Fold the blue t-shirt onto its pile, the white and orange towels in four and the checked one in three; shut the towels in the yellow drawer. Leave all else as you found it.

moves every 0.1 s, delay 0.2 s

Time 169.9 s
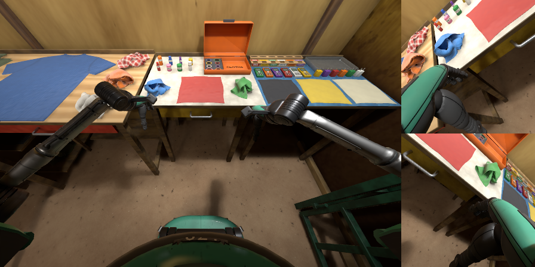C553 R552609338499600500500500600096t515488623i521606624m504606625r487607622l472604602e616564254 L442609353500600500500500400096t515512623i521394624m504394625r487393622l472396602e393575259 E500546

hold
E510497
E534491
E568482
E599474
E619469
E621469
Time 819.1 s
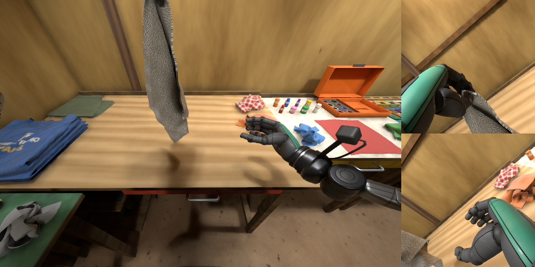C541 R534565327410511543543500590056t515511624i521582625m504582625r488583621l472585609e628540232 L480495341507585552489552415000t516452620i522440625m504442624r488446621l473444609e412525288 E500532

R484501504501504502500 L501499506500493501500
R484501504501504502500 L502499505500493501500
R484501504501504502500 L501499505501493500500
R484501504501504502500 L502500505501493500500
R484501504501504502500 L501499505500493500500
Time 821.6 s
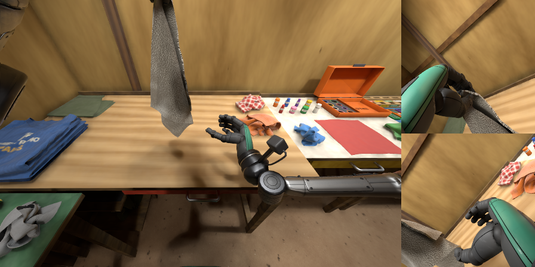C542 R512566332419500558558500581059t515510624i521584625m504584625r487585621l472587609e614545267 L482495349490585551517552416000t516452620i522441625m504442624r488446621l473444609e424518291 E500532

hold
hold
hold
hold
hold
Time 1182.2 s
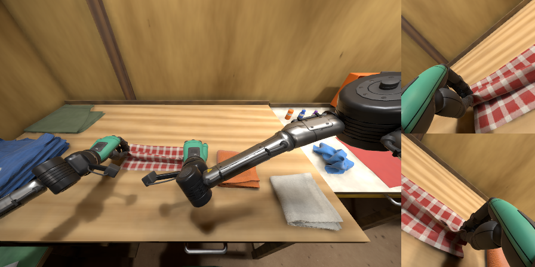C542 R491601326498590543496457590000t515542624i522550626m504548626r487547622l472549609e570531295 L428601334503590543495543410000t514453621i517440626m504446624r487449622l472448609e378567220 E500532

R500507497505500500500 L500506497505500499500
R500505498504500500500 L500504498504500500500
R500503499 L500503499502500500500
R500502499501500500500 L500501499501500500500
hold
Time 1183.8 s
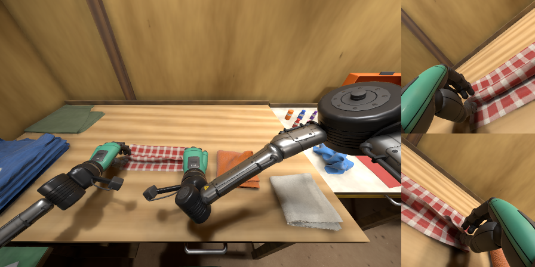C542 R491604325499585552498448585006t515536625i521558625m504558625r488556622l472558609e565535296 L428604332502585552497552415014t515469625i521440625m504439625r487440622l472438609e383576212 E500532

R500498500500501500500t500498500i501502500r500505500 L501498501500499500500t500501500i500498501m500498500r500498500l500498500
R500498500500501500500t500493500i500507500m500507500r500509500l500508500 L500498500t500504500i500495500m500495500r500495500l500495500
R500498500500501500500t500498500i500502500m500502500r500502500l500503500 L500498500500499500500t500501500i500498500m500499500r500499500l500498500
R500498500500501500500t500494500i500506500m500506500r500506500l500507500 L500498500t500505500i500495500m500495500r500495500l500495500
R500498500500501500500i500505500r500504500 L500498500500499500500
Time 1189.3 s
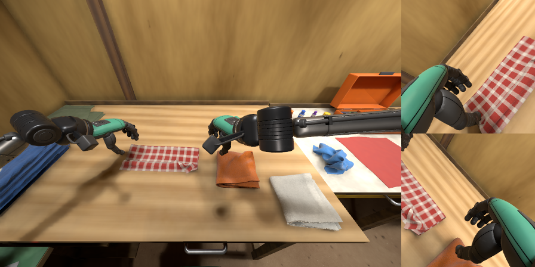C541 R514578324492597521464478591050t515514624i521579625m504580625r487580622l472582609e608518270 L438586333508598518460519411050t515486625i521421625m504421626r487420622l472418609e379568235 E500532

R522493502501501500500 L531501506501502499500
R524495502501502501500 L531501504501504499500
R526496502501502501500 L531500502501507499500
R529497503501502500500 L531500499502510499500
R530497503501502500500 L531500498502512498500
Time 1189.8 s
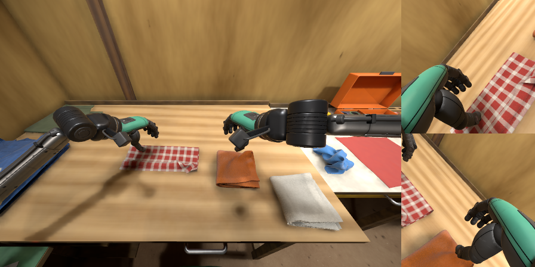C542 R526575325492597523467475591050t515514624i521579625m504580625r487580622l472582609e617521259 L455587336509598518456520413050t515486625i521421625m504421626r487420622l472418609e387576247 E500532

R531497504501503500500 L531500496502513498500
R532497504501503500500 L531500495502513498500
R532497504501503500500 L531500495502513498500
R532498504502503500500 L531500495502513498500
R532498504502503500500 L530499495502513498500
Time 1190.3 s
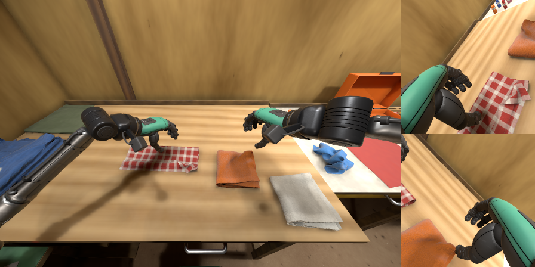C542 R542573327492596526472473592050t515514624i521579625m504580625r487580622l472582609e625529244 L472587335515597518439524425050t515486625i521421625m504421626r487420622l472418609e394580254 E500532

R531498503501502500500 L530500495502513497500t500502500i500498500m500497500r500498500l500498500
R529498502500502500500 L528501494502514497500
R526499502500503500500 L524502493502514498500t500502500i500498500l500498500
R523499501501503500500 L521502493501514499500
R521499501501503500500 L518503492500514499500
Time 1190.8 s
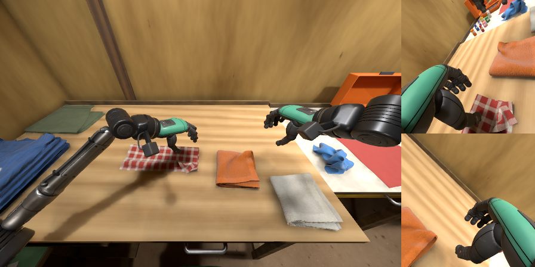C542 R559572329493596528476471593050t515514624i521579625m504580625r487580622l472582609e628536231 L489587332523596517423529443053t515487625i521419625m504419626r487419622l472417609e401583260 E500532

R519500500500502500500 L517504491500515498500
R518500500500502500500 L516504491500515498500
R518499499500503500500e499510488 L516503491500515498500
R519499499500503500500e499511490 L516503491501515499500
R519500500500502500500 L516504491501515499500
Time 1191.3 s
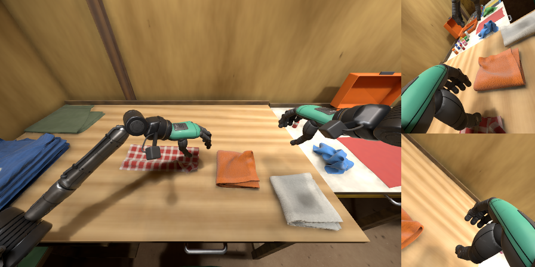C542 R570572329494595529480470593050t515514624i521579625m504580625r487580622l472582609e629540224 L499589328530595511411531466054t515488625i521418625m504418626r487418622l472416609e406584264 E500532

R519501500499502500500 L516504492500514499500
R517499500500502500500 L515503492500513499500
R515499499500502500500 L513503493500512499500
R510499499 L509502495500509499500
R506500500500501500500 L506501497500505499500
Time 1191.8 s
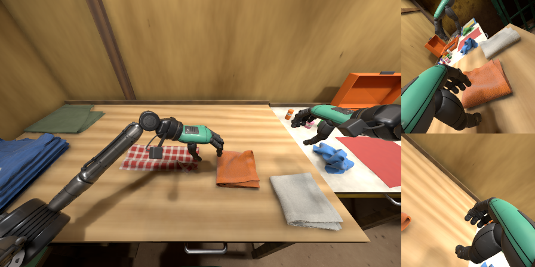C542 R580572329495596529485470594050t515514624i521579625m504580625r487580622l472582609e628544218 L508591323533594503406533491054t515488625i521418625m504418626r487418622l472416609e412585269 E500532

R503500500
R501500500 L500500499500501500500
hold
L500500500
hold
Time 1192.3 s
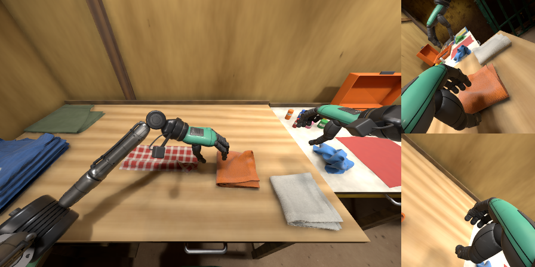C542 R584572329495595529486470594050t515514624i521579625m504580625r487580622l472582609e628545217 L511592321534594500406534500054t515488625i521418625m504418626r487418622l472416609e415585270 E500532

hold
Le495494502
Le486483506
Le480475509
Le480472510
Le482472509
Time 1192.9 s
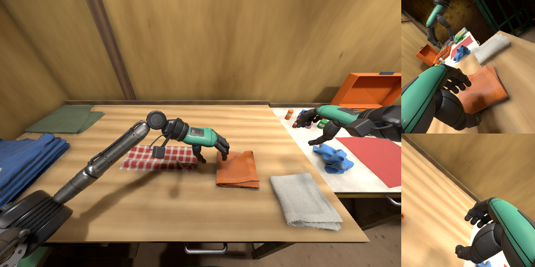C542 R584572329495595529486470594050t515514624i521579625m504580625r487580622l472582609e628545217 L511592321534594500406534500054t515488625i521418625m504418626r487418622l472416609e413582272 E500532

Le485472508
Le488474507
L499500500
hold
hold
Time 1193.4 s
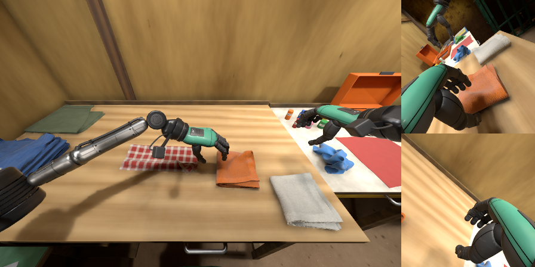C542 R584572329495595529486470594050t515514624i521579625m504580625r487580622l472582609e628545217 L511592321534594500406534500054t515488625i521418625m504418626r487418622l472416609e404568276 E500532

L501501500t500499500i500501500m500502500r500501500l500502500
L502502500500501501500t500497500m500501500r500503500l500504500
L503504500500502502500t501489499i500506500m500503499
L505505500500502502500t500498500i500501500m500501500
L505507500500502502500t500490498i500506499m500505499
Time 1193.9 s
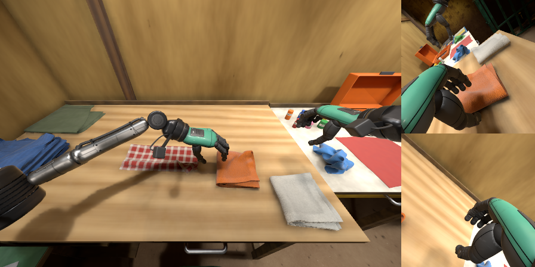C542 R584572329496595529486470594050t515514624i521579625m504580625r487580622l472582609e628545217 L511593321533594500406533501052t515486625i521419626m504419626r487420622l472419609e404567277 E500532

L505508501500503503500t499503500i499500500m500502500
L505509501500503503500i499500500m500501500
L506509501500503503500i500498501
L505509500500503503500i501499500e507498506
L505508501501503502500t500499500i501501500r500502500l500501500
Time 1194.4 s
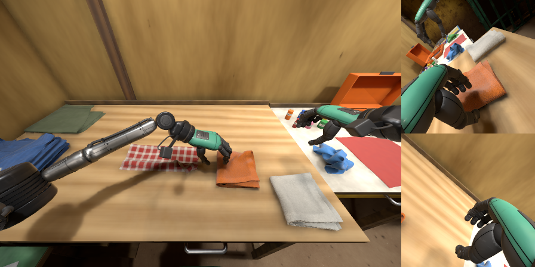C542 R584572329496596529486470594050t515514624i521579625m504580625r487580622l472582609e628545217 L514597321529596498404529506045t515483624i520423625m504423625r487421622l472420609e408568279 E500532

L504508501501502502500t501495500i500503500m500501500
L503509500t500499500i500501500l500501500
L503510500
L503510500t500502500
L502508500
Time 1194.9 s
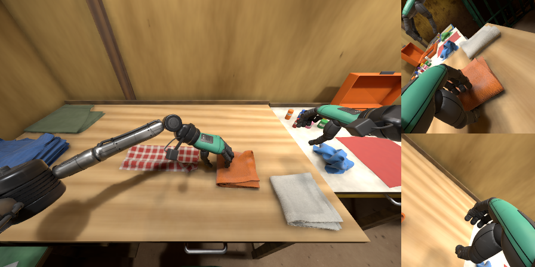C542 R584572329496595529486470594050t515514624i521579625m504580625r487580622l472582609e628545217 L516602322525597498404525510043t515481624i521424626m504423625r487423622l472421609e412568281 E500532

L502507500
L501506500500501500500
L501504500
L500502499
L500502499
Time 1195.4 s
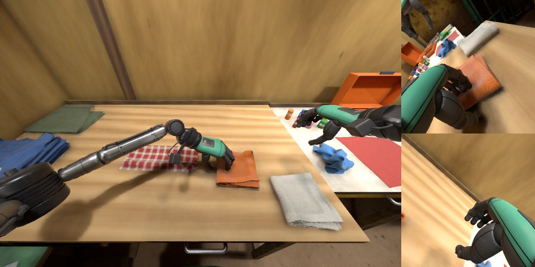C542 R584572329496595529486470594050t515514624i521579625m504580625r487580622l472582609e628545217 L517606322525597498404525510044t515482624i521423625m504423625r487423622l472421609e413570281 E500532

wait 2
L501502499t500498500i500501500r500505500l500505500
L502502499500500499500t501493500i500504500m500502500r500506500l500506500
L503502499499500498500t501483497i500509498m500504499
L503502499499500497500t502480496i499511498m500506499r500503500l500503500
L502501500500500497500t502476493i499514497m500508499r500504500l500504500
L501500500500500497500t502481494i499513498m500508499r500505500l500505500
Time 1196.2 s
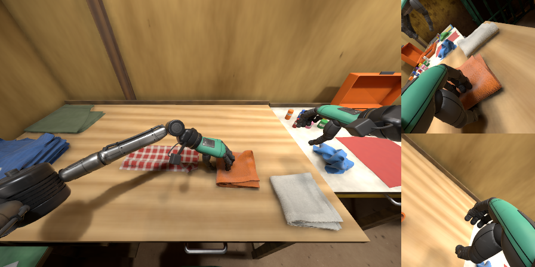C542 R584572329496595529486470594050t515514624i521579625m504580625r487580622l472582609e628545217 L518606322526596497404526510035t515476624i521427625m504425625r487428622l472426609e414570281 E500532

L501500500500500497500t500488496m500507499r500505500l500505500
L501501500500500497500t499495499m500506499r500505500l500505500
L501501500499500497500t499498500i500508499r500505500l500505500
L501501500499500497500t499499501i500506499m500504500
L501501500500500497500t499500501r500504500l500503500
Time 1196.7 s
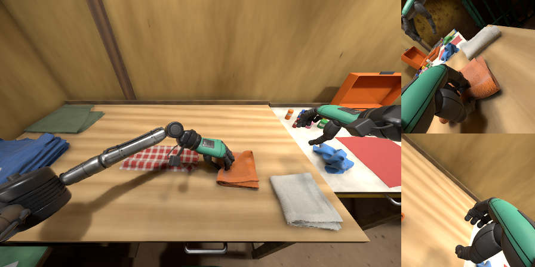C542 R584572329495595529486470594050t515514624i521579625m504580625r487580622l472582609e628545217 L519606322532595497406532510010t517459620i520435624m504433624r487434622l472432609e413572280 E500532

L501501500500499496500t499498500i500506499m500503500l500502500
L502501500499500495500m500503499r500503500l500502500
L502502500499500495500t499494498i500507498m500504499l500502500
L502502500499500495500t500491497i500509497m501505499r500502499
L501501500499500494500t500488496i500511497m501505499
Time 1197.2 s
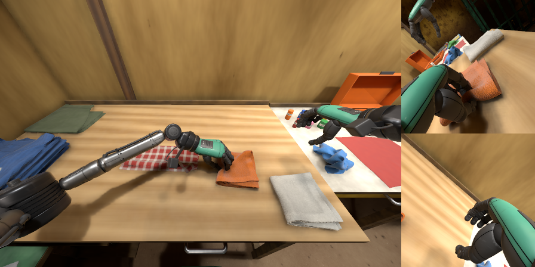C542 R584572329496595529486470594050t515514624i521579625m504580625r487580622l472582609e628545217 L520606322539592496408539510010t517462622i520437625m504436625r487438622l472437609e413575278 E500532

L501502499499500493500t501482493i500514496m501507498r500502500l500501500
L501502499499500492500
Lt500484493r500502500l500502500
L501501500t500486495i500513496m500506498r500503500
Lt500489496i500512496l500502500
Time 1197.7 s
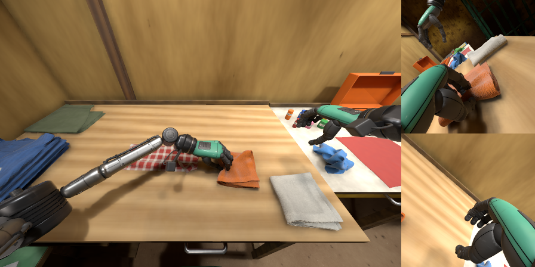C542 R584572329495595529486470594050t515514624i521579625m504580625r487580622l472582609e628545217 L520606321549587495414550509007t518459621i521437625m505438625r487440622l472439609e413579275 E500532

Lt499491497i500511497m500505499
Lt499493498i499510497
Lt499495499i499509498m500504499l500501500
Lr501502499
L501501500t499490496i500512496m500506498
Lt500486494i500514495m500507497l500501500
L502502500t500481492i499517494m500508497r500502500
Lt501477489i499519493m500509496
Lt501475487i499520492m500510496
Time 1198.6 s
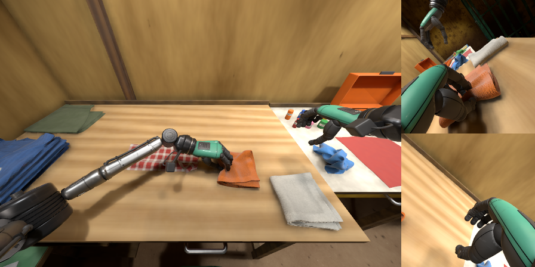C542 R584572329496595529486470594050t515514624i521579625m504580625r487580622l472582609e628545217 L521606321550586495414551509007t518460622i521438626m504438625r488443622l472442609e413580274 E500532

L501502500t502474487
Li499521492m501510496
L501502500500500500500r500502499l500501500
Lt502474487m501511496
Li500522492
hold
Lr500503500l500501500
Li498522491m500511495
Lt501473486
hold
L500502500
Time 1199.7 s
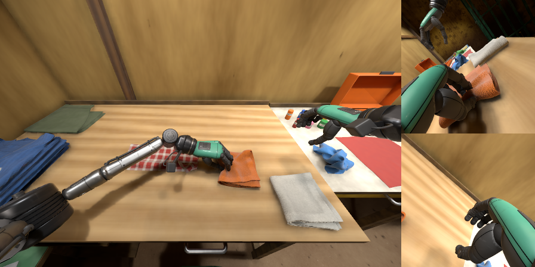C542 R584572329496595529486470594050t515514624i521579625m504580625r487580622l472582609e628545217 L521607322551586495415551509005t518458622i521438626m504439626r487444623l472444609e414580274 E500532

hold
L500500500
L501498500
L501495500
L502491500e498493504
L502487500
L502486500
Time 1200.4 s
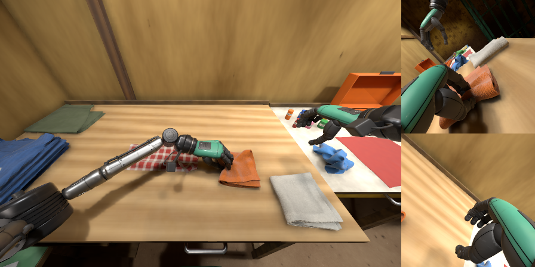C542 R584572329495596529486470594050t515514624i521579625m504580625r487580622l472582609e628545217 L521605321551586495414551509005t516458622i518438626m503439625r487445623l472444609e414580275 E500532

L502486500
L502486500
L503486500500499500500
L503485499
L503485499500499500500
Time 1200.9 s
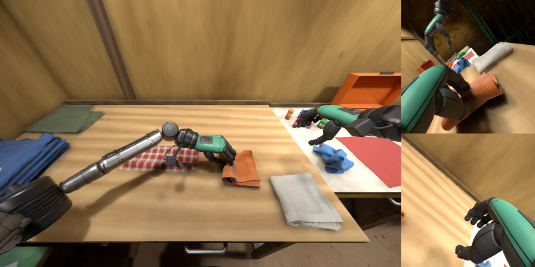C542 R584572329495595529486470594050t515514624i521579625m504580625r487580622l472582609e628545217 L522599321550586494414551509005t516458622i518438626m503439625r487445623l472444609e413576277 E500532

L503486500500499501500
L503486500500499501500
L504486499500499501500
L504486499
L504486499500499500500
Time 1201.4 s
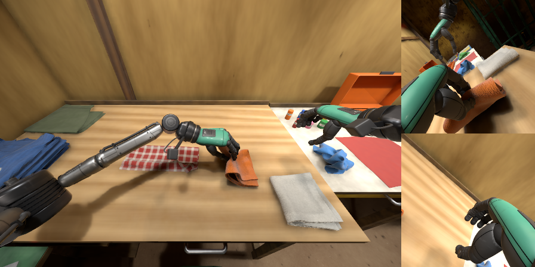C542 R584572329495595529486470594050t515514624i521579625m504580625r487580622l472582609e628545217 L524591321549587495414550507005t516458622i518438626m503439625r487445623l472444609e413573279 E500532

L503487500500498500500
L503486500500498501500
L503486499e499489506
L503486499500499501500e500489505
L502486500e500491504
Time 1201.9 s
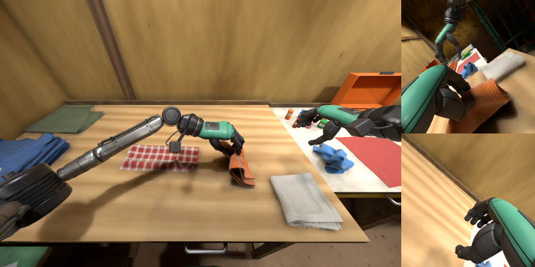C542 R584572329496596529486470594050t515514624i521579625m504580625r487580622l472582609e628545217 L526584321549587497413549505005t516458622i518438626m503439625r487445623l472444609e414570281 E500532

L502485499501499501500e501492504
L502487499500499501500e501493504
L502486500500498501500
L502486500
L501485500500499501500
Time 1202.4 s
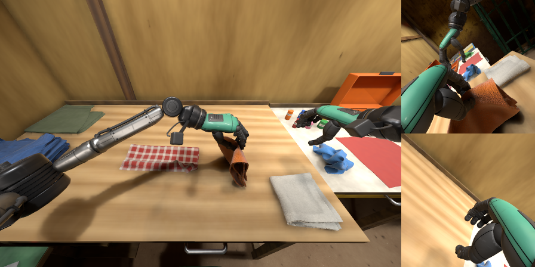C542 R584572329495596529486470594050t515514624i521579625m504580625r487580622l472582609e628545217 L527577321547588498412547504005t516459622i518438626m503439625r487445623l472444609e414565284 E500532

L501485500500499501500
L501486500500499501500
L501486500500499501500
L501486500500498501500
L501487499
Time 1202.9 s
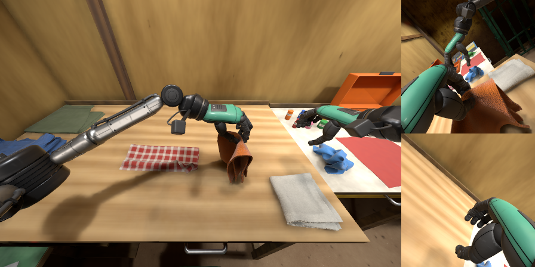C542 R584572329495596529486470594050t515514624i521579625m504580625r487580622l472582609e628545217 L528569321545589499411545502005t516459622i518438626m503439625r487445623l472444609e414561286 E500532

L501488499500499501500
L501491500
L501494500
L500497500
hold
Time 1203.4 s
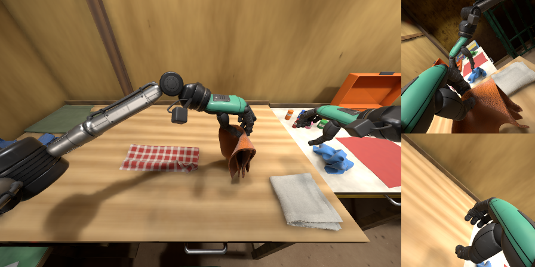C542 R584572329495595529486470594050t515514624i521579625m504580625r487580622l472582609e628545217 L529563321544590500410544500005t516459622i518438626m503440625r487445623l472444609e415557288 E500532

hold
hold
hold
hold
hold
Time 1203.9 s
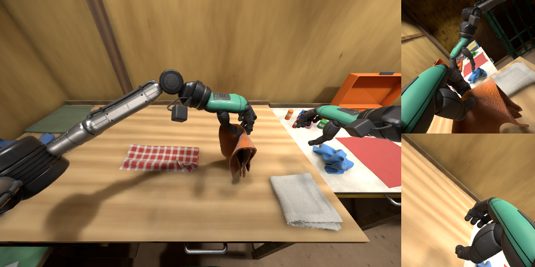C542 R584572329495595529486470594050t515514624i521579625m504580625r487580622l472582609e628545217 L529562321544590500410544500005t516459622i518438626m503440625r487445623l472444609e415557288 E500532

hold
hold
hold
hold
hold
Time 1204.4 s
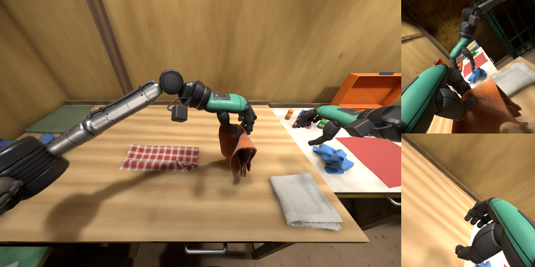C542 R584572329495596529486470594050t515514624i521579625m504580625r487580622l472582609e628545217 L529562321544590500410544500005t516459622i518438626m503440625r487445623l472444609e415557288 E500532

hold
hold
hold
hold
hold
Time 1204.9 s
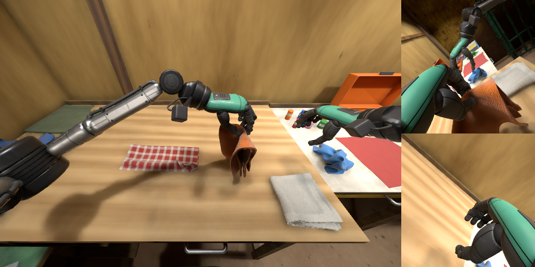C542 R584572329495596529486470594050t515514624i521579625m504580625r487580622l472582609e628545217 L529562321544590500410544500005t516459622i518438626m503440625r487445623l472444609e415557288 E500532

hold
hold
hold
hold
hold
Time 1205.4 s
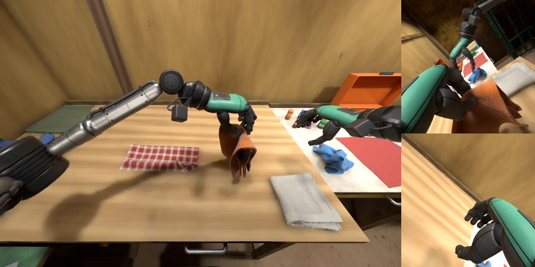C542 R584572329495596529486470594050t515514624i521579625m504580625r487580622l472582609e628545217 L529562321544590500410544500005t516459622i518438626m503440625r487445623l472444609e415557288 E500532

hold
hold
hold
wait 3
L498498500500499501500
L495497500500498501500
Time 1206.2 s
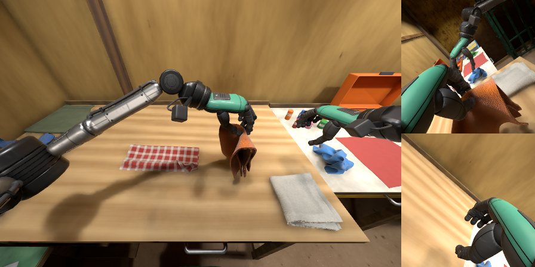C542 R584572329495596529486470594050t515514624i521579625m504580625r487580622l472582609e628545217 L529562321544590500410544500005t516459622i518438626m503440625r487445623l472444609e415557288 E500532

L490495500500497500500
L486493500500496500500
L483492501500496500500
L482491501500496500500e483493493
L482491501500495500500
